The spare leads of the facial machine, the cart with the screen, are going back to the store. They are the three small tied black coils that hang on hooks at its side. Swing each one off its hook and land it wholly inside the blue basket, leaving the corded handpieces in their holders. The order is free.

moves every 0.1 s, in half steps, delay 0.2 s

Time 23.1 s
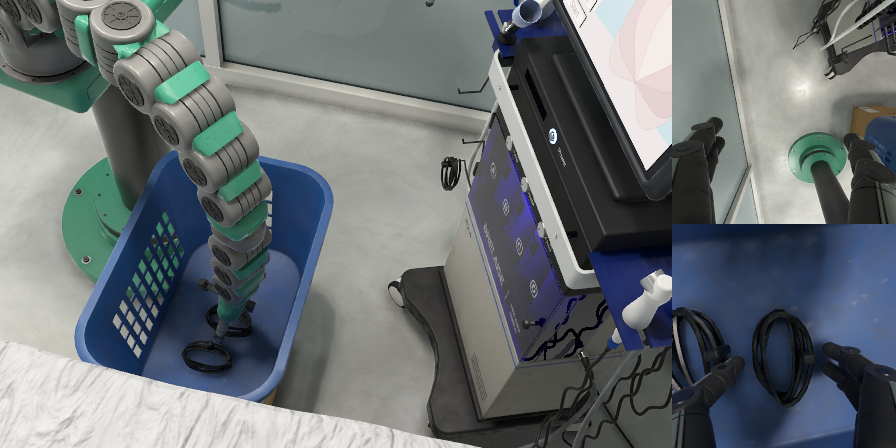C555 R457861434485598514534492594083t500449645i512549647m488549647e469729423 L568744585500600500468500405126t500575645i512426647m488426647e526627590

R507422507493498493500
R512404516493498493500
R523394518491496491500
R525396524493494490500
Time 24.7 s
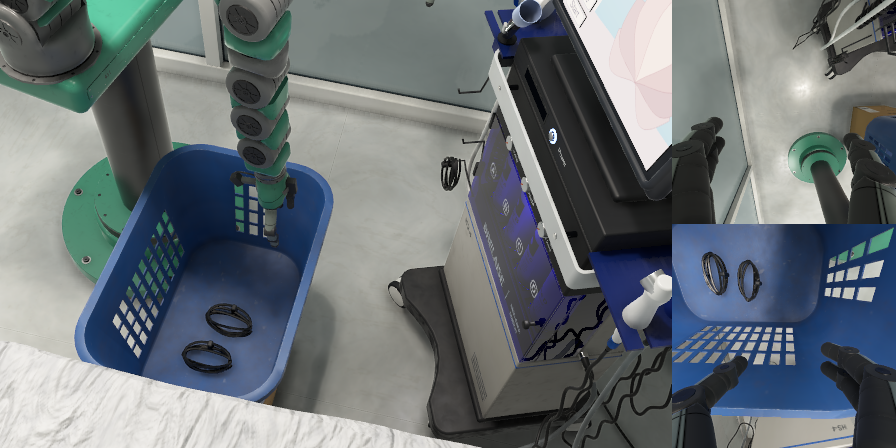C555 R489794459513599494515504599080t500451645i512548647m488548647e480660466 L568744585500600500468500405126t500575645i512426647m488426647e526627590

R583476566498490484500
R585486567498490484500
R585496567498490484500
R583510566500492486500
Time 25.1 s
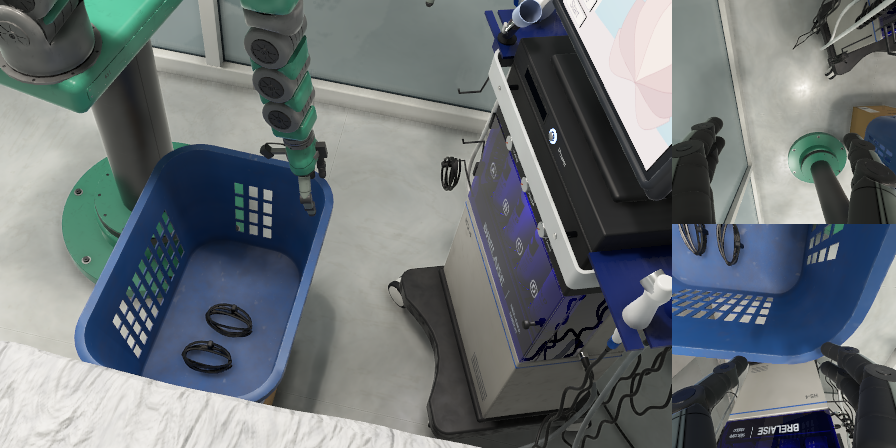C555 R504787471523597494509505600080t500451645i512548647m488548647e483656476 L568744585500600500468500405126t500575645i512426647m488426647e526627590

R583522566501492484500
R583532566501492484500
R581540563500494483500
R576548559501494484500
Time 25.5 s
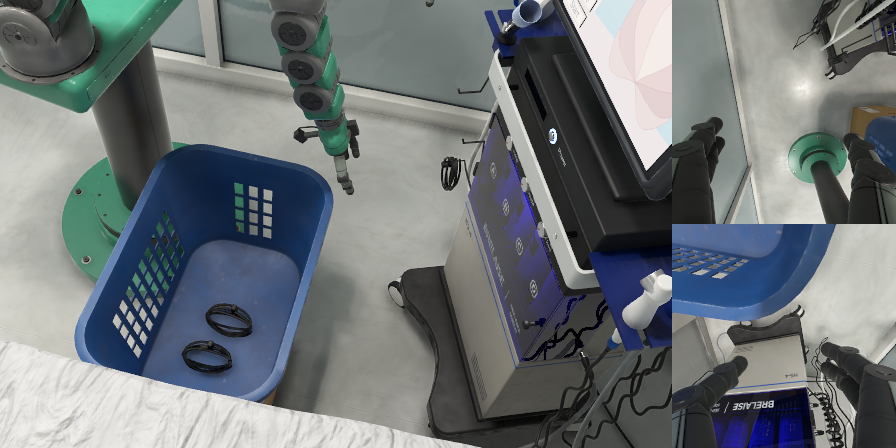C555 R523788485533594494503505600080t500451645i512548647m488548647e489660490 L568744585500600500468500405126t500575645i512426647m488426647e526627590

R575554557501494484500e532570534
R574558556501494484500
R571564555501494484500
R573564554503494483500
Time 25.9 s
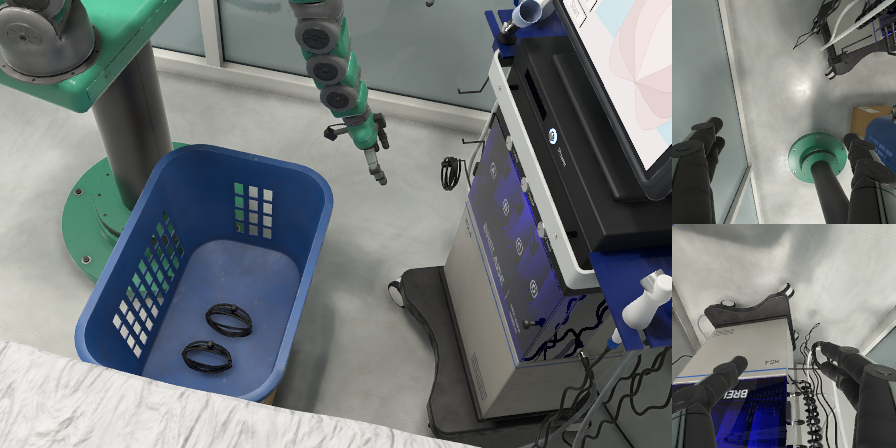C555 R542798499544590497499504600080t500451645i512548647m488548647e498676502 L568744585500600500468500405126t500575645i512426647m488426647e526627590

R567570553503494483500
R568570550503494483500
R565574550504494485500
R566572551504494485500
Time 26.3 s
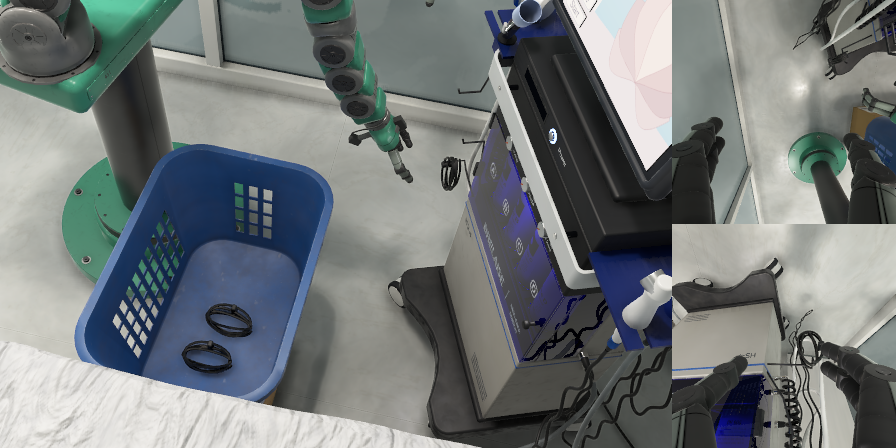C555 R557812511553585500495503600080t500451645i512548647m488548647e503694510 L568744585500600500468500405126t500575645i512426647m488426647e526627590

R562564546504494485500
R548556540502494486500
R534534527502496489500
R514520512
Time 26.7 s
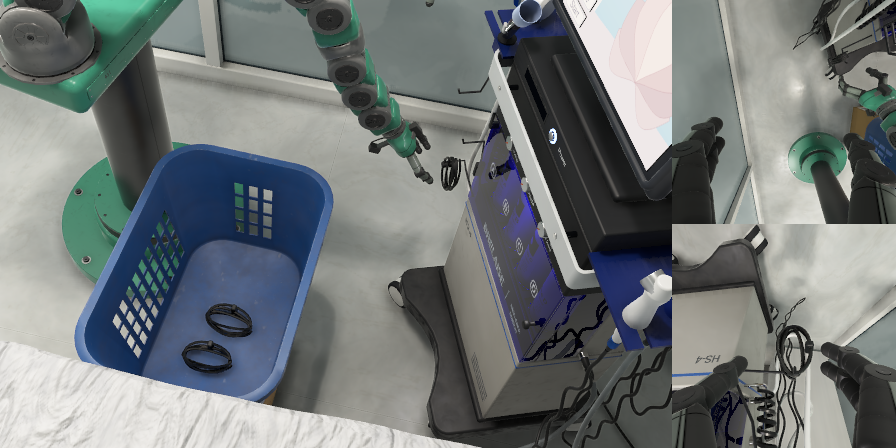C555 R571825521561579504491501600080t500451645i512548647m488548647e506713517 L568744585500600500468500405126t500575645i512426647m488426647e526627590

hold
R500500497502500499500
hold
R499500498
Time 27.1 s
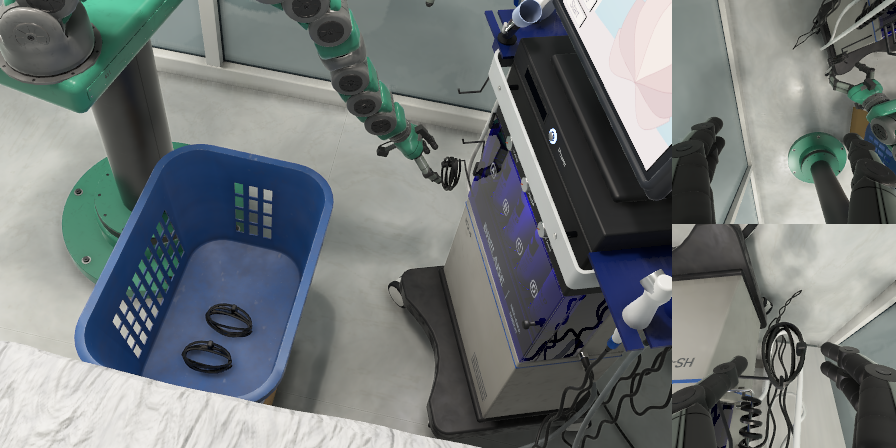C555 R574828524563577506490501599080t500451645i512548647m488548647e506716518 L568744585500600500468500405126t500575645i512426647m488426647e526627590

hold
hold
hold
R499500498
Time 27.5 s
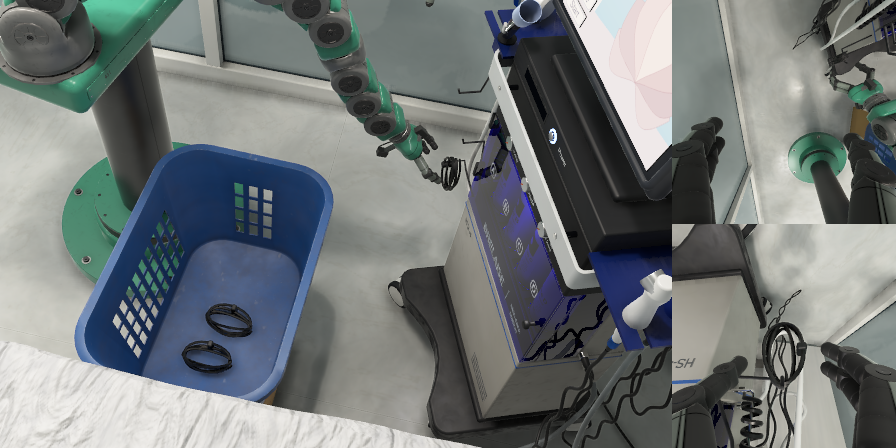C555 R574828524564577506490501599080t500451645i512548647m488548647e506716517 L568744585500600500468500405126t500575645i512426647m488426647e526627590

hold
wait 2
R521516502
R541530505
R546538506
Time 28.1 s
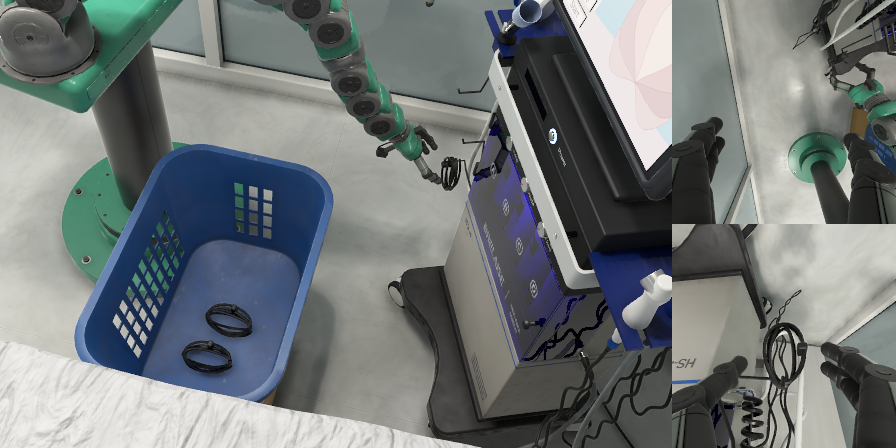C555 R574829523564577506490501599080t500451645i512548647m488548647e506718517 L568744585500600500468500405126t500575645i512426647m488426647e526627590

R545536505t500501500i500497500m500497500
R540528504t500503500i500495500m500495500
R525524504i500495500m500495500
R517510503t500503500i500495500m500495500
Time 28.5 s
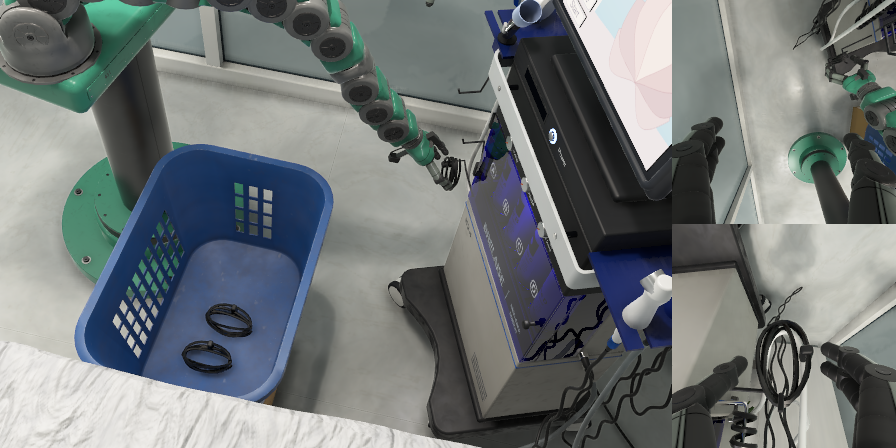C555 R584836525563577506490501599078t500451645i512547647m488547647e507729517 L568744585500600500468500405126t500575645i512426647m488426647e526627590

Rt500503500i500495500m500495500
Rt500503500i500495500m500495500
Rt500505500i500495500m500495500
Rt500505500i500495500m500495500
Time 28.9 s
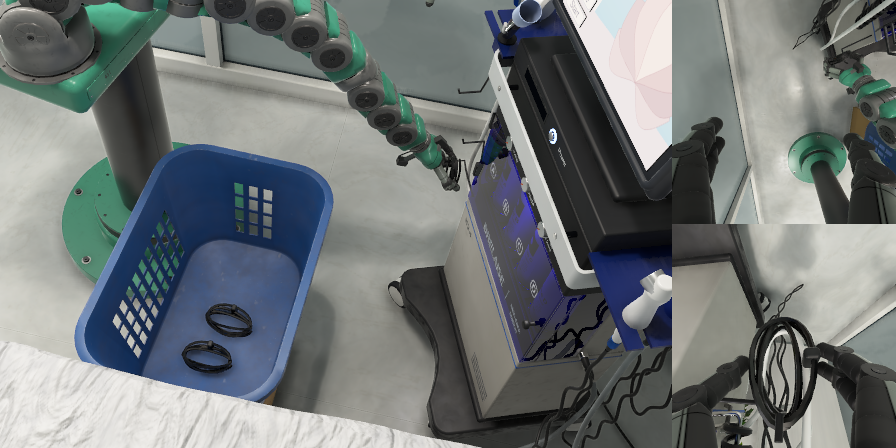C555 R587838525564577506490501599069t500455645i512541647m488541647e507732517 L568744585500600500468500405126t500575645i512426647m488426647e526627590

Rt500505500i500495500m500495500
Rt500499500i500495500m500495500
Ri500500499m500495500
Ri500501500m500495500
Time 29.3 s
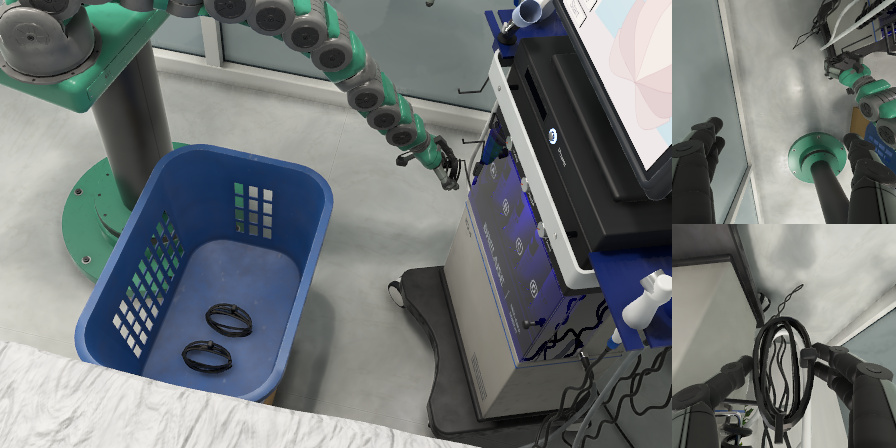C555 R587838525564577506490501599060t500459645i512536647m488536647e507732517 L568744585500600500468500405126t500575645i512426647m488426647e526627590

Rt500502500i500499500m500499500
R500498500t500507500i500496500m500498500
R498482501t500510499i500493499m500496499
R496466501t500510499i500493499m500494499
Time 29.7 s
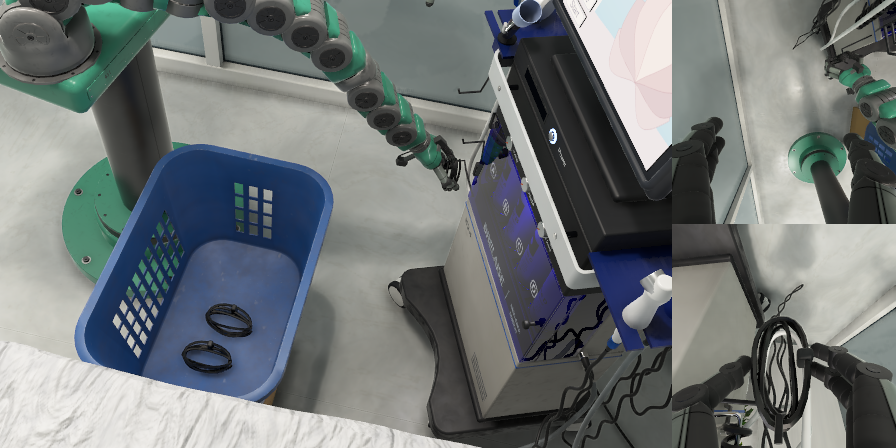C555 R587838525564577506490501599060t500458645i512535647m488534647e507732517 L568744585500600500468500405126t500575645i512426647m488426647e526627590

R483460497t500509499i500492499m500492499
R472466495t500507499i500491499m500492499
R459478495t500507499i500491499m500492499
R449492494t500507499i500492499
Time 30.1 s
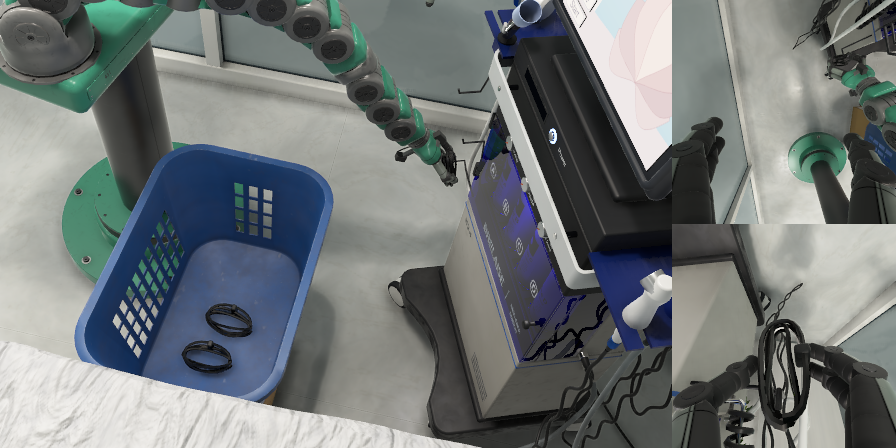C555 R584831525564577506490501599045t500467645i512530646m488528646e508722517 L568744585500600500468500405126t500575645i512426647m488426647e526627590

R451496493t500508499i500493499
R454500494t500508499m500496499
R470502496t500507499i500493499m500496499
Ri500492498m500496499
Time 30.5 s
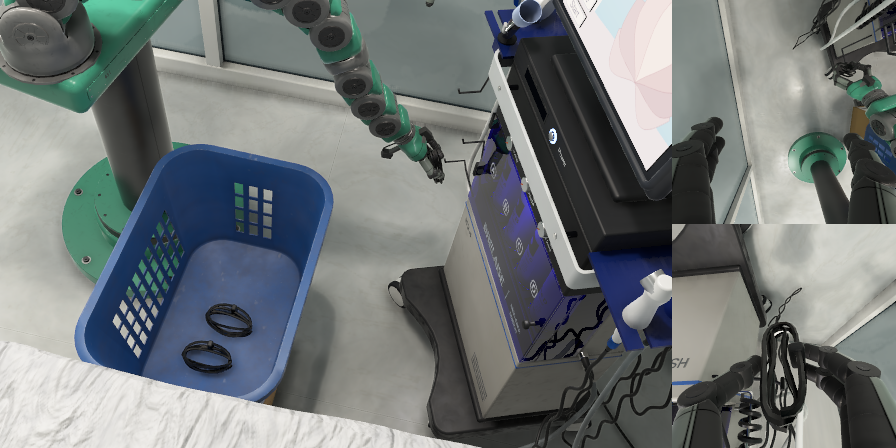C555 R574830523564577506490501599036t500470644i512525646m488522645e505717517 L568744585500600500468500405126t500575645i512426647m488426647e526627590

Ri500491498
R502498499t500507499i500490498m500497500
R498494497m500498500
R482474488499500506500
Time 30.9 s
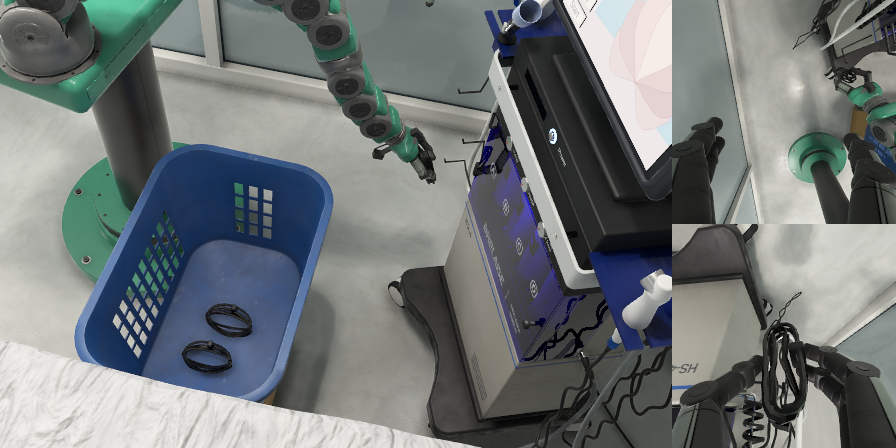C555 R572830523564577506490501599034t500471645i512525646m488520645e505717517 L568744585500600500468500405126t500575645i512426647m488426647e526627590

R464452477498502511500
R450430467498502514500
R439422462497502517500
R438416461498502518500
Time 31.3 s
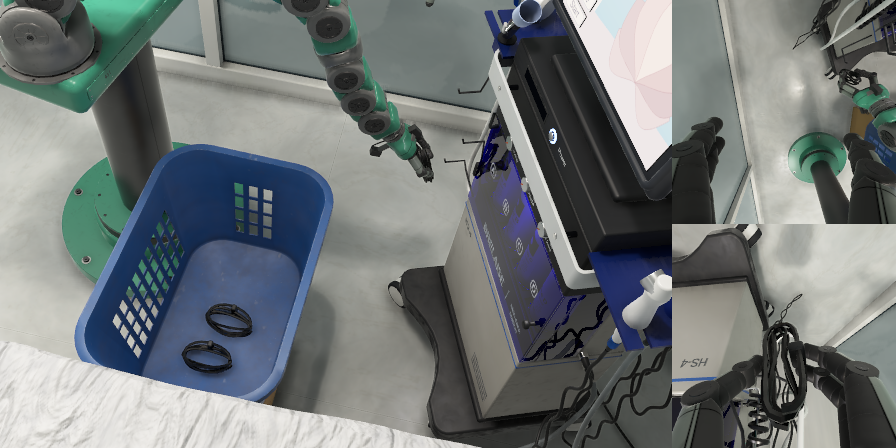C555 R566823520560580505490501600034t500471645i512525646m488520645e504705514 L568744585500600500468500405126t500575645i512426647m488426647e526627590

R438414461498504518500
R435416460498504518500
R435416457498502518500
R433422457498502518500
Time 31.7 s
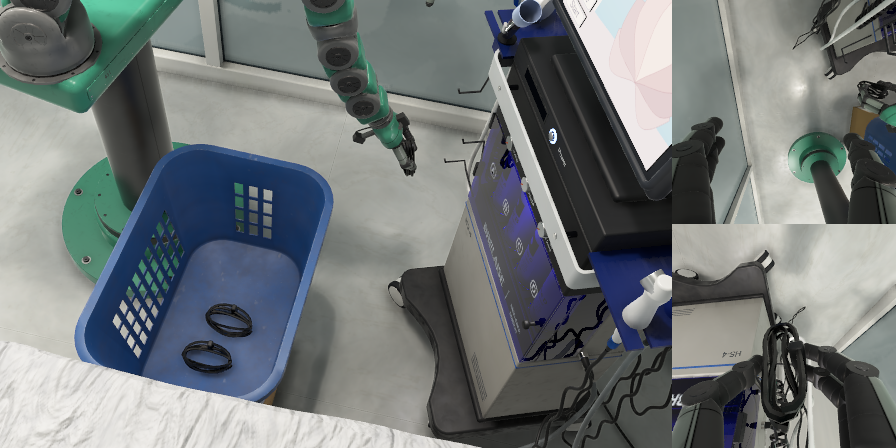C555 R554806512551586503492501600034t500471645i512525646m488520645e500682508 L568744585500600500468500405126t500575645i512426647m488426647e526627590

R432424455498504518500
R428426453498504518500
R425432450498506518500
R420440449498506518500
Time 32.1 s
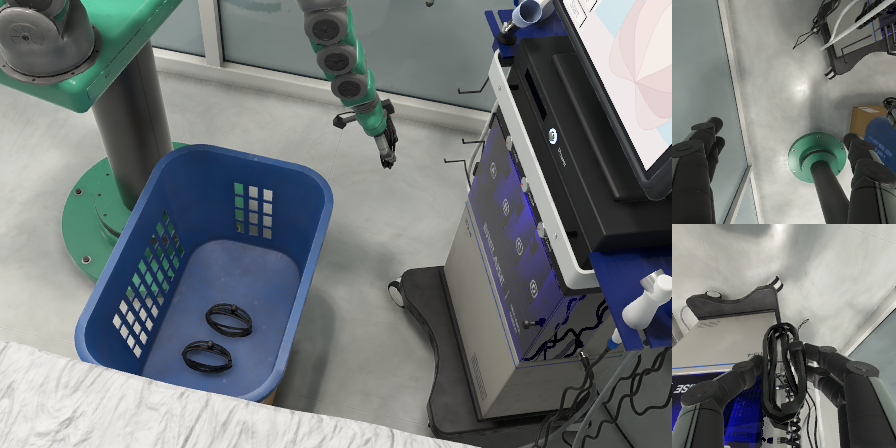C555 R539790503541591501494502600034t500471645i512525646m488520645e494663501 L568744585500600500468500405126t500575645i512426647m488426647e526627590

R416450447498506518500
R409462444499508520500
R405478442501508522500
R408494443499510520500
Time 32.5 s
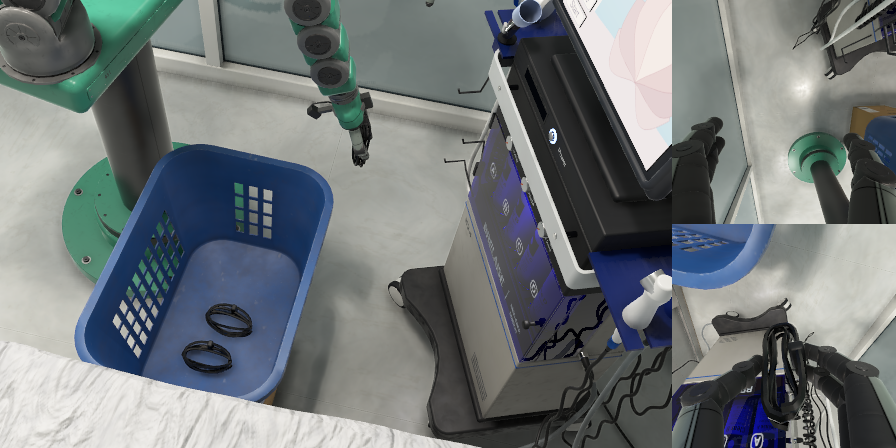C555 R522778492530595499498502600034t500471645i512525646m488520645e485649493 L568744585500600500468500405126t500575645i512426647m488426647e526627590

R406512444499510520500
R405532445501512519500
R410546449501512519500
R416560451503512518500
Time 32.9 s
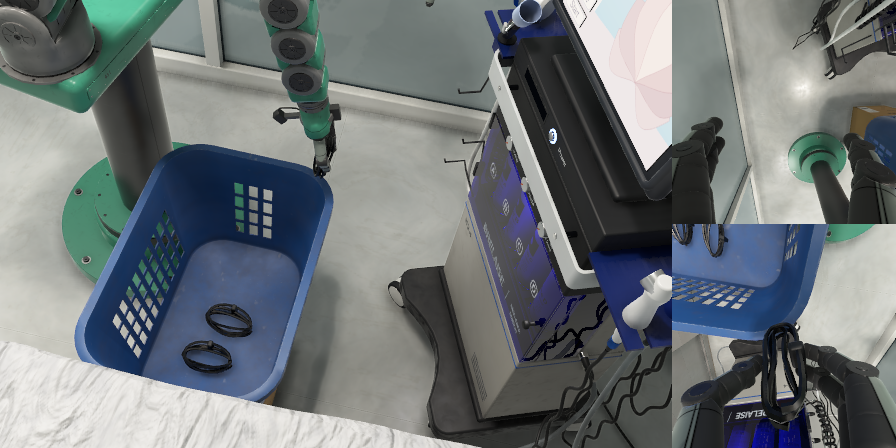C555 R505777482519598498504502600034t500471645i512525646m488520645e481646485 L568744585500600500468500405126t500575645i512426647m488426647e526627590

R424570456503512518500
R431578461503512515500
R436582465502512513500
R441588468504510512500
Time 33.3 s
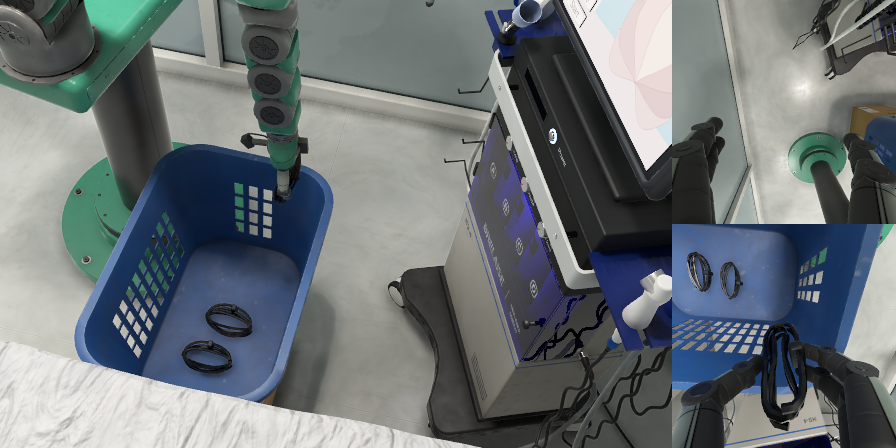C555 R486791471505600499513500599034t500471645i512525646m488520645e481660470 L568744585500600500468500405126t500575645i512426647m488426647e526627590

R449592470503510510500
R451596473503510510500
R455598475503510510500
R459600480504510512500
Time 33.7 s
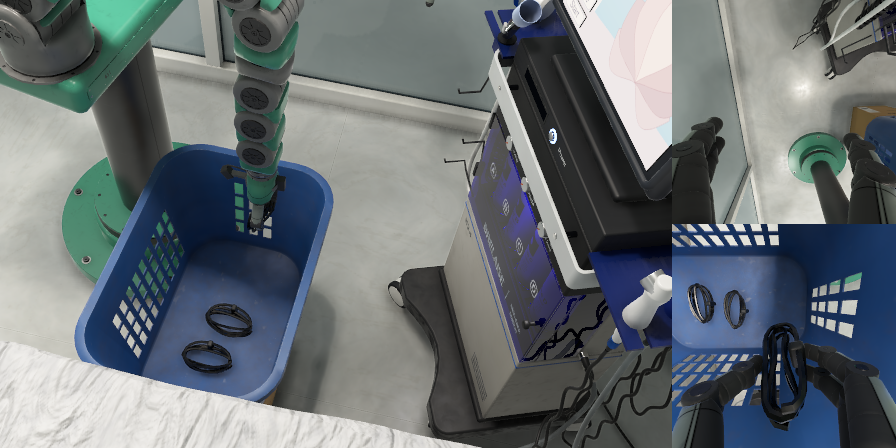C555 R474810464497600502521499598034t500471645i512525646m488520645e483680460 L568744585500600500468500405126t500575645i512426647m488426647e526627590

R463604482504510512500
R473604482504508509500
R474606487504508509500
R484604492504506509500
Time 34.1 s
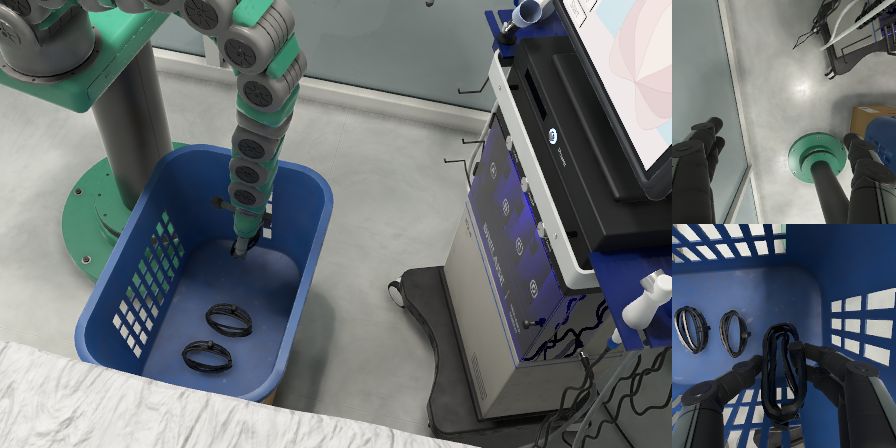C555 R465832460488599506528498596034t500471645i512525646m488520645e483703451 L568744585500600500468500405126t500575645i512426647m488426647e526627590

R489596495504504509500
R499576496
R505554497t500506499i500493499
R515540497500500500500t500502500i500498500m500499500
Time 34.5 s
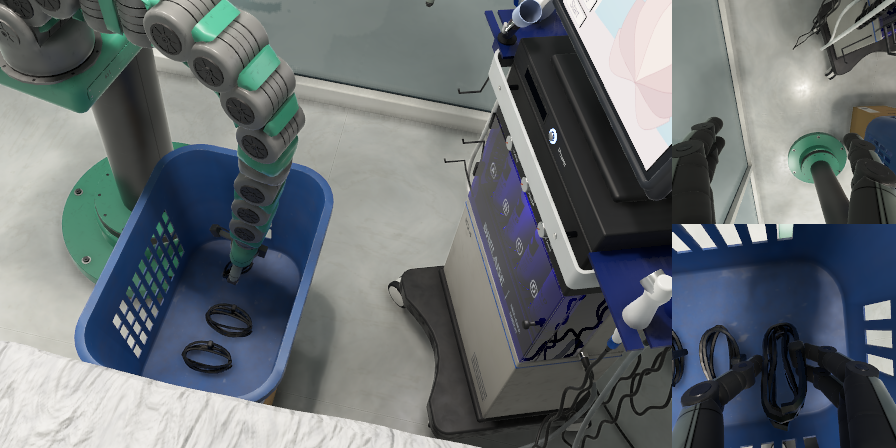C555 R462853458482598510532496595034t500471645i512525646m488520645e482723447 L568744585500600500468500405126t500575645i512426647m488426647e526627590

R517536496t500499500i500501500m500500499
R514522495t500499500i500501500m500501500
R506506498t500498500i500502500m500502500 L500500500
Rt500499500i500501500m500502500
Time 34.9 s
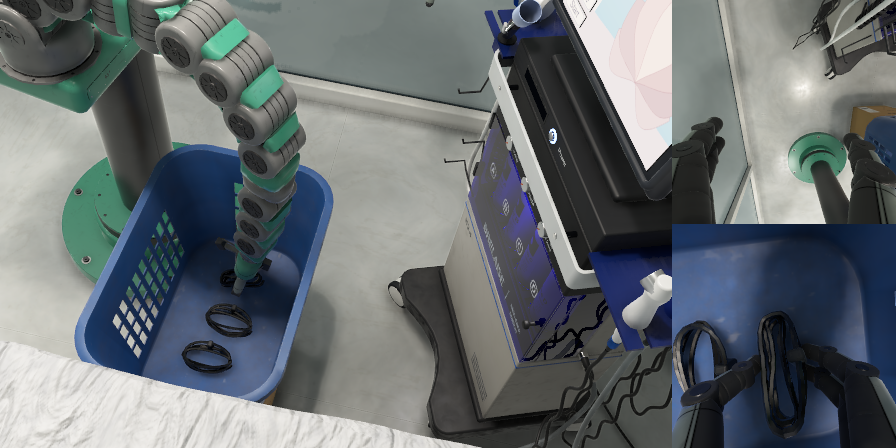C555 R464861457481598510532496595038t500469645i512527647m488521646e484730448 L568744585500600500468500405126t500575645i512426647m488426647e526627590

Rt500496500i500505500m500507500
Rt500489499i500512499m500517500
Rt500483499i500518499m500526500
Rt500480499i500521498m500525499
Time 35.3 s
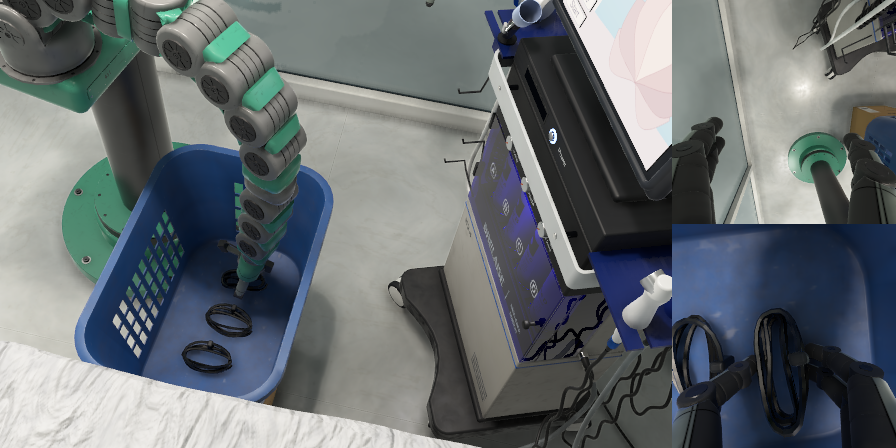C555 R465861457481598510532496595048t500464646i512532647m488527646e483730448 L568744585500600500468500405126t500575645i512426647m488426647e526627590

Rt500486499i500512499m500512500
Rt500498500i500503500m500502500
Rt500505501i500497501
Rt500506501
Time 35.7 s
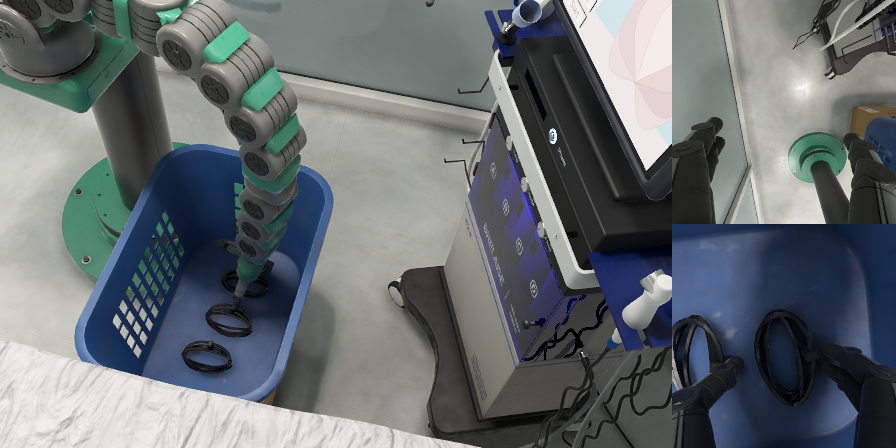C555 R465861457482598510532496595090t500444645i512552646m488551646e483730448 L568744585500600500468500405126t500575645i512426647m488426647e526627590

hold
Rt500502500
R500492500
R500466500499500498500
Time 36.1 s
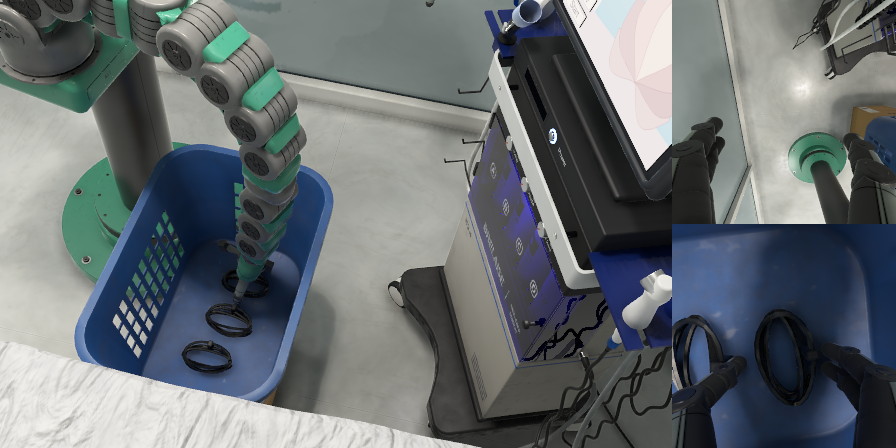C555 R465861457482598510532496595081t500450645i512548647m488549646e483730448 L568744585500600500468500405126t500575645i512426647m488426647e526627590

R500436500498500497500
R500414500497500495500
R497402500497500495500
R496398498497500495500
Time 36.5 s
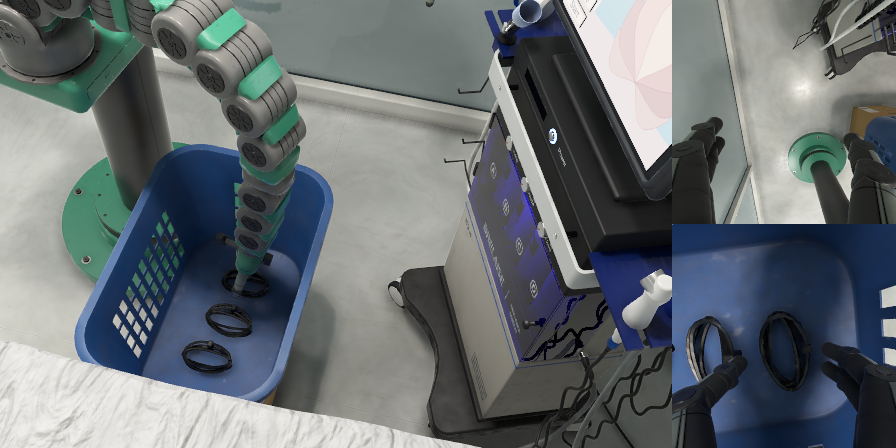C555 R465849458484598508532497595081t500451645i512548647m488549646e483718447 L568744585500600500468500405126t500575645i512426647m488426647e526627590

R500398500499500496500
R500396500499500496500
R498396501499500496500 L500500500
R500396500497500495500
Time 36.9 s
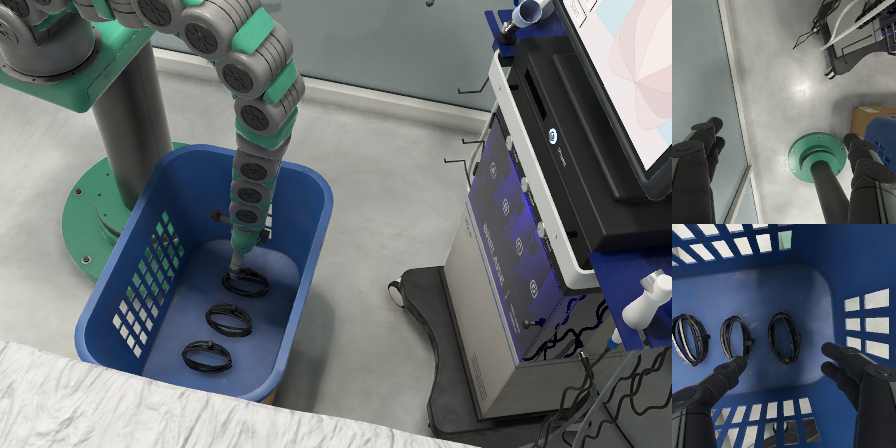C555 R465828457489599506532498595081t500451645i512548647m488549646e482696449 L568744585500600500468500405126t500575645i512426647m488426647e526627590

R498398501498500497500
R500398500498500497500
R500396500499500496500
R502398499498500494500
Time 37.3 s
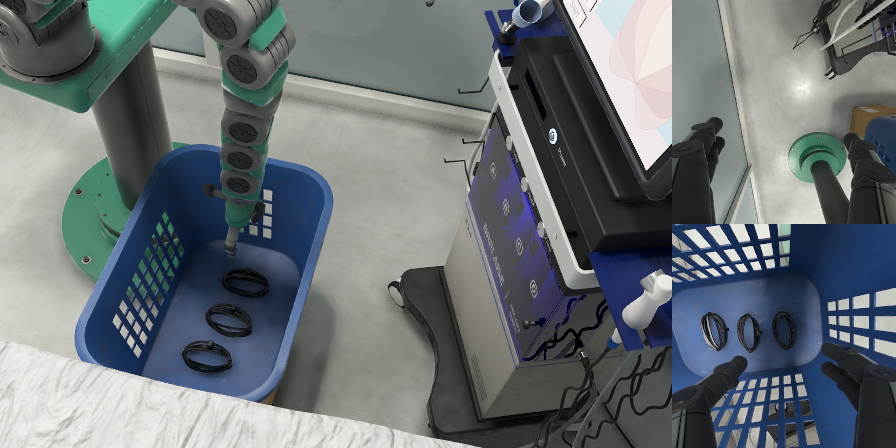C555 R464806457493600504532499595081t500451645i512548647m488549646e477674452 L568744585500600500468500405126t500575645i512426647m488426647e526627590

R500406500498500497500
R500420500498500497500
R499440498
R499468498
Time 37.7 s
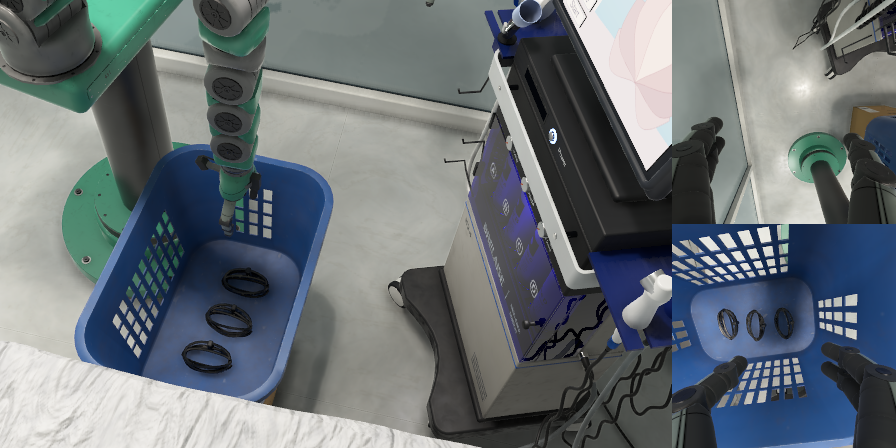C555 R465787458497600502532499595081t500451645i512548647m488549646e470654455 L568744585500600500468500405126t500575645i512426647m488426647e526627590

hold
hold
hold
hold
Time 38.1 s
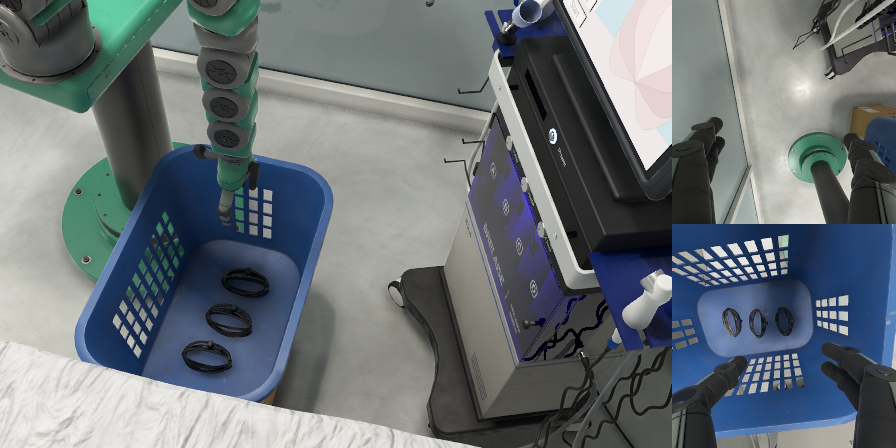C555 R464783457497600502532499595081t500451645i512548647m488549646e468650455 L568744585500600500468500405126t500575645i512426647m488426647e526627590

hold
hold
hold
hold
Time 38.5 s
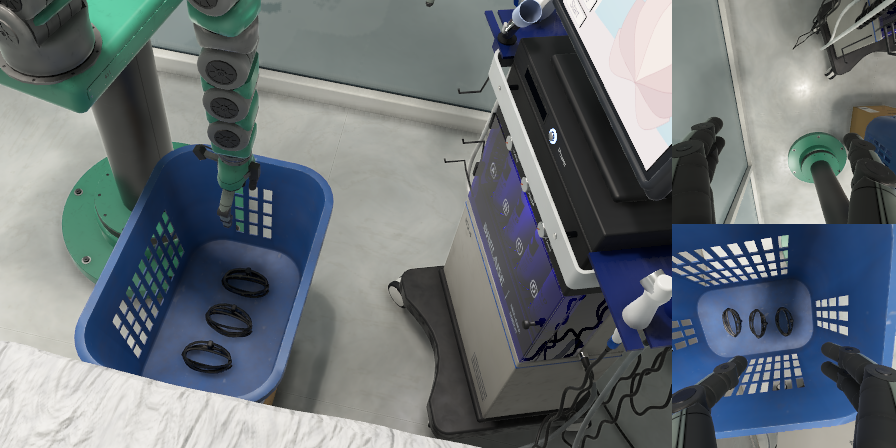C555 R465783457497600502532499595081t500451645i512548647m488549646e468650455 L568744585500600500468500405126t500575645i512426647m488426647e526627590

hold
hold
hold
hold
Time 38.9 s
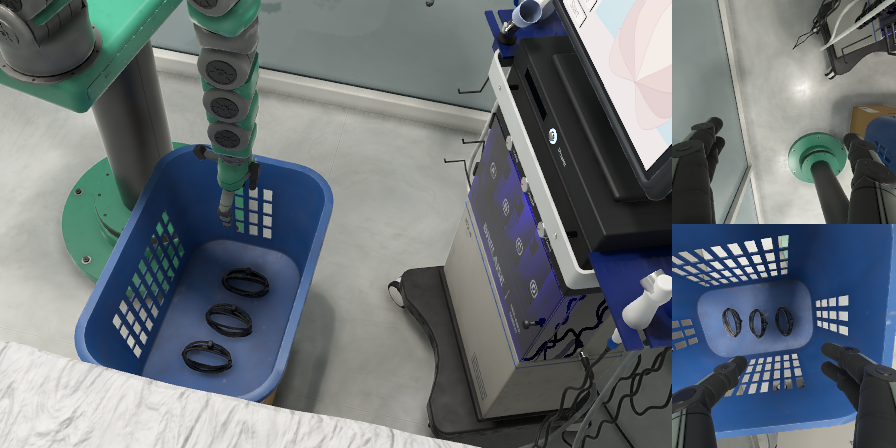C555 R465783457497600502532499595081t500451645i512548647m488549646e468650455 L568744585500600500468500405126t500575645i512426647m488426647e526627590

done
